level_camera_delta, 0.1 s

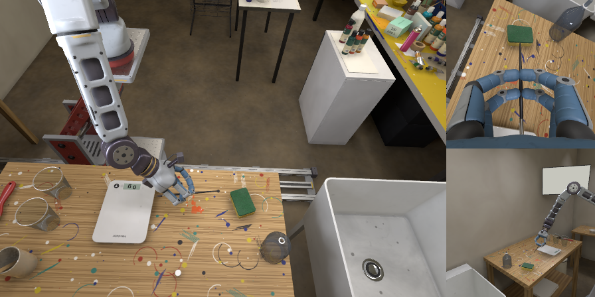R -72 688 325, 60 80 -4, 26 -24 -94, 0, tips 18 -8 130, 18 5 130, -18 9 131, -18 -9 131. Camera 832, 4 82 58, 100 -5 0

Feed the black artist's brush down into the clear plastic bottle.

R525464478484485513500t500501499i500497499m500495497r500504498
